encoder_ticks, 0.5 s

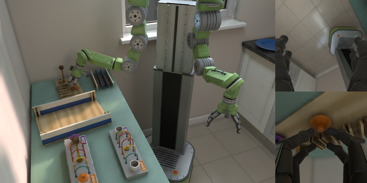R joints 79 -4 13 95 155 91 59, 182 -660 51, 12 -45 -88, 96 26 0, 22, tips 18 -19 147, 18 19 147, -18 19 147, -18 -19 146. L joints 32 -32 70 72 56 -142 114, 370 377 127, 0 0 -100, 0 -100 0, 126, tips 18 74 147, 18 -74 147, -18 -74 147, -18 74 147. Torso joints 835. Base. Camera 1428 335 974, -78 -31 -55, -36 93 -1
2941,2003,2197,3129,3811,3082,2723,22,18,-19,147,18,19,147,-18,19,147,-18,-19,146,2411,1684,2841,2871,2681,429,3342,126,18,74,147,18,-74,147,-18,-74,147,-18,74,147,835,0,0,2048

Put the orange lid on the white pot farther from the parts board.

2943,2005,2186,3117,3824,3055,2732,17,18,-15,147,18,16,146,-18,15,147,-18,-17,146,2411,1684,2841,2871,2681,429,3342,126,18,74,147,18,-74,147,-18,-74,147,-18,74,147,836,0,0,2048
